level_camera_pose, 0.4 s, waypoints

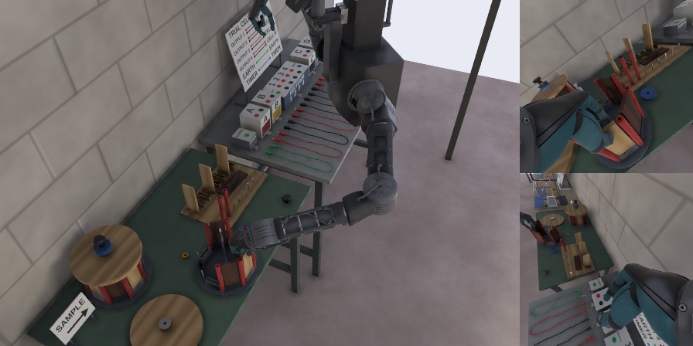R -25 937 1735, 44 88 -17, -88 38 -29, 13, tips 15 27 125, 15 66 126, 6 43 74, -10 40 66. L -122 1287 909, 4 100 2, 84 -2 -54, 5, tips 16 -39 122, 21 -59 124, 4 -58 121, -10 -40 66. Base. Camera 1434, -4 71 70, 100 6 0
R494734684544588483412538471013t500500500i500500500m500500500r500500500 L470822477504600502584498446005t500500500i500500500m500500500r500500500 B500500500

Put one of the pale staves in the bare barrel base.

Rm500500499 L469815479503600502584499446009t500502500i500498500m500498500r500500499
